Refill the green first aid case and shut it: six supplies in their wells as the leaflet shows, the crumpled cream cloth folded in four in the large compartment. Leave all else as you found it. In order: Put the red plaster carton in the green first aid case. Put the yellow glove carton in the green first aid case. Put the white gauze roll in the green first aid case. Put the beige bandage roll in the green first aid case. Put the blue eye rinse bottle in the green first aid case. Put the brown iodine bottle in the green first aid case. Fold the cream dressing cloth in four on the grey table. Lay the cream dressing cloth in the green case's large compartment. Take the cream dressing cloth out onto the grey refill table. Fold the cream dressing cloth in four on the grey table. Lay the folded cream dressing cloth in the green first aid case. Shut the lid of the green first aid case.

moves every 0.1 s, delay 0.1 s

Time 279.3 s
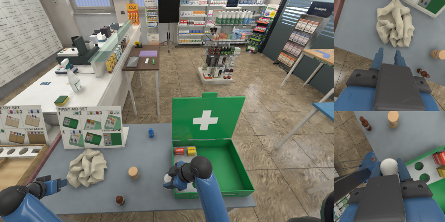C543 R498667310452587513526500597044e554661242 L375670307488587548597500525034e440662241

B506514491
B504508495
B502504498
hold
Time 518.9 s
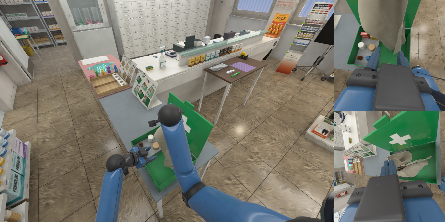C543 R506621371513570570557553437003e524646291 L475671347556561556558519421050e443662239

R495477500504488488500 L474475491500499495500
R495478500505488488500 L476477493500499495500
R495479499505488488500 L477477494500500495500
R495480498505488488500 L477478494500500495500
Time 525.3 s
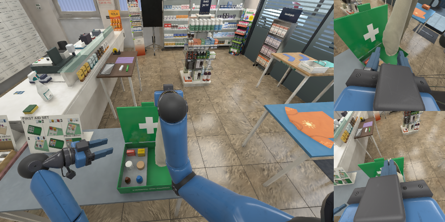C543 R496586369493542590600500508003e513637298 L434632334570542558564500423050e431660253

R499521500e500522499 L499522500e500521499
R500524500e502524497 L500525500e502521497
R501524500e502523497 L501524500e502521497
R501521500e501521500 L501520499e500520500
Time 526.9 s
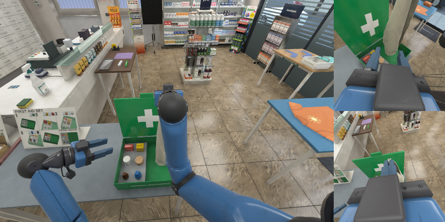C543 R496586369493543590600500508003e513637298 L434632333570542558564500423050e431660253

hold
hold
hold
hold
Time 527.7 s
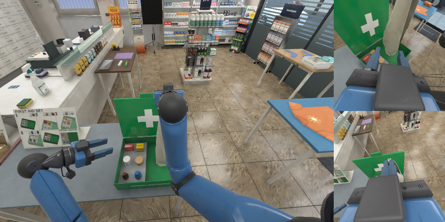C543 R496586369493543590600500508003e513637298 L434632333570542558564500423050e431660253

hold
hold
hold
hold
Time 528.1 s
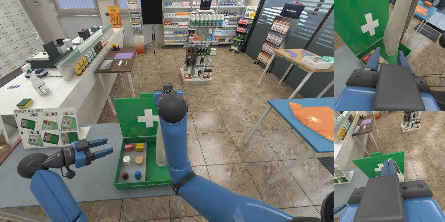C543 R496586369493543590600500508003e513637298 L434632333570542558564500423050e431660253

hold
hold
hold
hold
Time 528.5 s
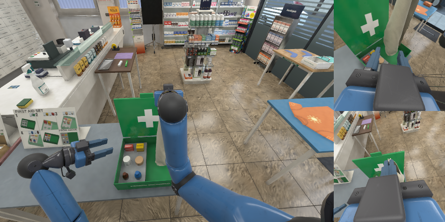C543 R496586369493543590600500508003e513637298 L434632333570542558564500423050e431660253

hold
hold
hold
hold
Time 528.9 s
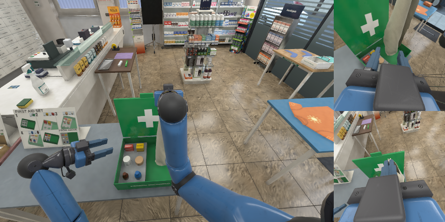C543 R496586369493543590600500508003e513637298 L434632333570542558564500423050e431660253

hold
R499500500500496500500
R498500500500491500500
R499500500500487500500 L500500500
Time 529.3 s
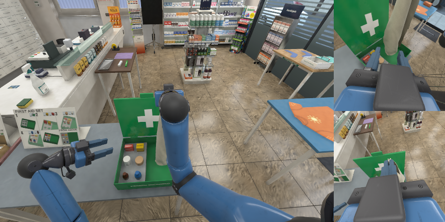C543 R496586369489543590599500512003e514638298 L434632333570542558564500423050e431660253

R498500499500484500500
R498499499500483500500
R498499499500483500500
R497500498500483501500
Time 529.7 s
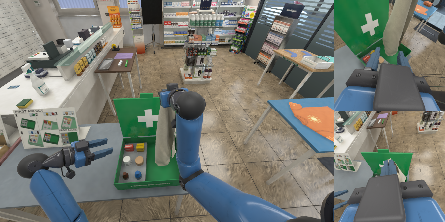C543 R495586369468543585594500535003e521638301 L434632333570542558564500423050e431660253

R497500497500482500500
R498499498500482500500
R498499498500483500500
R498500497500483500500
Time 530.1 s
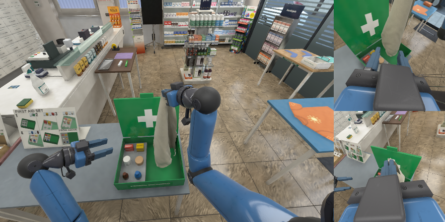C543 R494586368447543573581500558003e530638306 L434632333570542558564500423050e431660253

R498500497500482501500
R498499497500482501500
R499499497500483500500
R499500497500483500500
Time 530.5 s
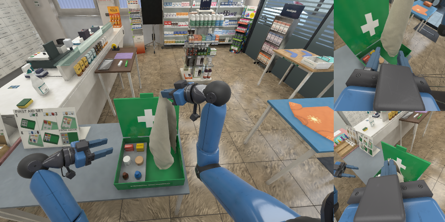C543 R493586367430542557563500578003e538637309 L434632333570542558564500423050e431660253

R499500496500483500500
R499499496500483500500
R499499496500483500500
R500500496500483501500
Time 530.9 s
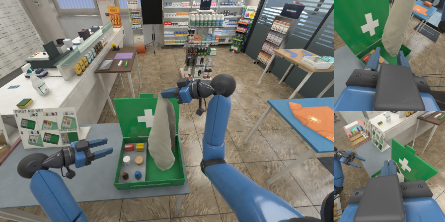C543 R492586365417543537541500591003e543635312 L434632333570542558564500423050e431660253

R501500497500484501500
R500499497500488500500
R500499498500492500500
R500500499500496500500
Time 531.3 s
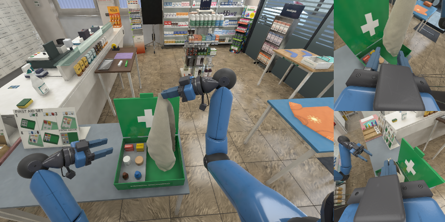C543 R492586364411542519521500598003e546632315 L434632333570542558564500423050e431660253

hold
R500499499
hold
hold
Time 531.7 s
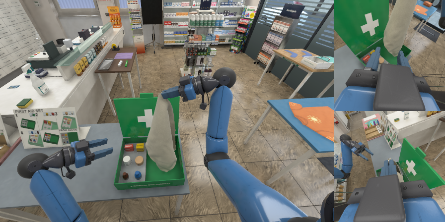C543 R492586364411542517519500598003e547631316 L434632333570542558564500423050e431660253

hold
R500500500500499500500
hold
hold
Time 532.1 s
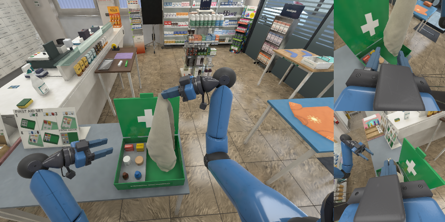C543 R492586364411542517519500598003e547631316 L434632333570542558564500423050e431660253

hold
hold
hold
hold
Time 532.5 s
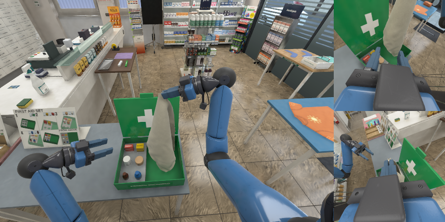C543 R492586364411542517518500598003e547631316 L434632333570542558564500423050e431660253

hold
hold
hold
hold
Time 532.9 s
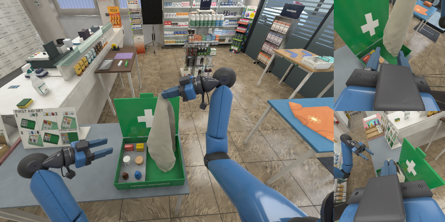C543 R492586364411542517518500598003e547631316 L434632333570542558564500423050e431660253

hold
hold
hold
hold
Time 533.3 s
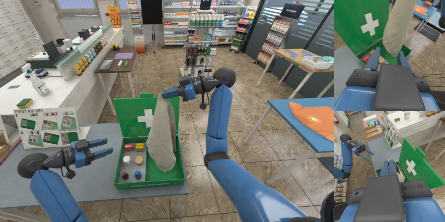C543 R492586364411542517518500598003e547631316 L434632333570542558564500423050e431660253

hold
R501498494500496502500 L503498511500503500500
R502497489500492505500 L506497523500507500500
R504497487499490506500 L508496531500509500500
R504497486499489507500 L509496535500509500500
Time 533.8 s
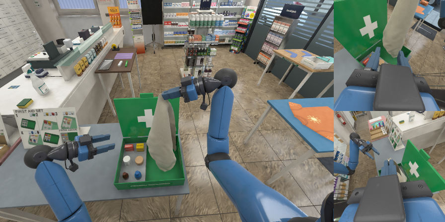C543 R493585361408538510511501599003e548632316 L435631340573542553559500419050e429659258

R504497485499488508500 L509495536500509500500
R505497484499488508500 L509495535500510500500
R505496483499488507500 L509495534500510500500
R505495483499488507500 L508495535500509500500
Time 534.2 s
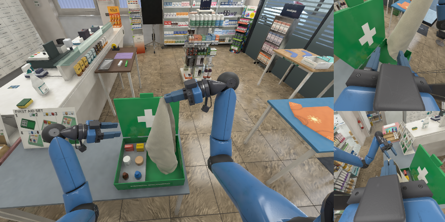C543 R495584354404527493493503600003e551634313 L440629356581542541545500411050e423653273

R505495484500488507500 L508495535500509500500
R505496484500488508500 L508495535500509500500
R505497484499488508500 L508495535501509500500
R505497485499488507500 L508496534501509500500
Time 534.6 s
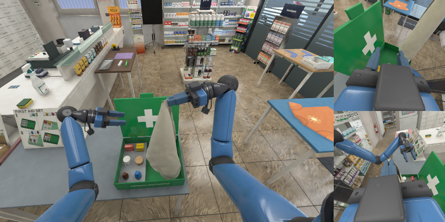C543 R497582347404516475475502597003e552635312 L443627371586542529532499405050e420643289

R505496487499490506500 L507496528500508501500
R503497490499493504500 L504497520500505501500
R502498494500496502500 L502498510500502500500
L500499503
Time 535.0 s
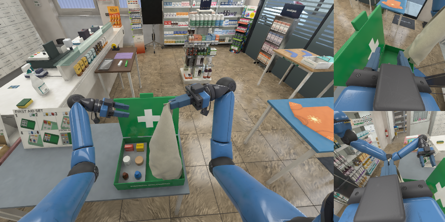C543 R499581342407509463463501593003e552636311 L446626382589542519521500402050e419633301

hold
hold
hold
R500500500
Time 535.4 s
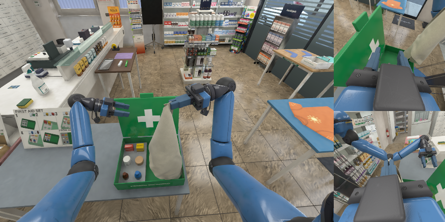C543 R499581342408509462462500593003e552636311 L446626383589542519521500402050e419632302

hold
hold
hold
hold
